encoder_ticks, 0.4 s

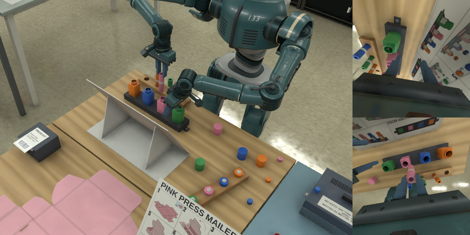R joints 101 50 -100 120 -84 85 69, 384 -180 1077, 0 0 -100, 1 -100 0, 22. L joints 76 15 -85 86 -97 71 -21, 466 -59 998, 0 -34 -94, 100 0 0, 52. Torso joints 497. Base. Camera 1342 638 2050, -57 -43 -70, -64 77 4
3202,2617,905,3417,1088,3013,2834,22,2909,2215,1079,3023,942,2856,1814,52,497,0,0,2048

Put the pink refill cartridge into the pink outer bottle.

3198,2568,891,3383,1082,2990,2846,0,2910,2216,1080,3024,944,2857,1814,52,496,0,0,2048
